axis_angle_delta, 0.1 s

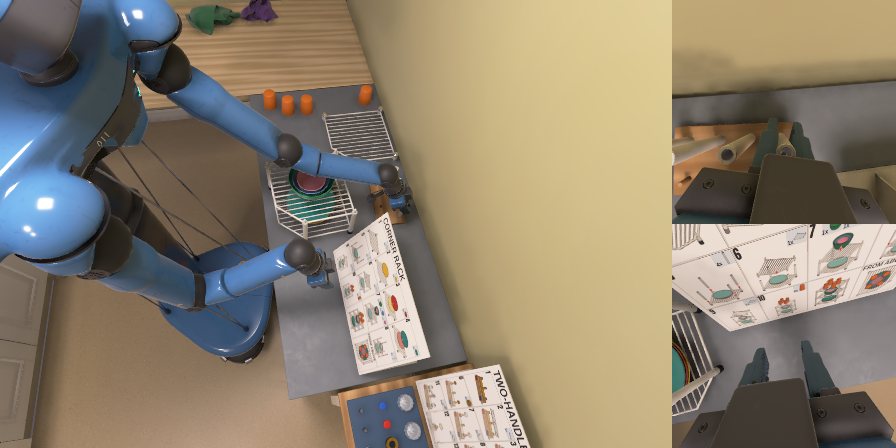R 492 -106 983, 33 6 -94, 18 -98 0, 44. L 763 208 888, 50 0 -87, -1 -100 0, 18. Base. Camera 465 -427 1997, 4 44 -90, 100 6 7

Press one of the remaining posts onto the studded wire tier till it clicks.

right position: 0.0 0.0 0.0
left position: -0.3 -0.1 2.7; gripper: 0.0
base: 0.0 0.0 0.0
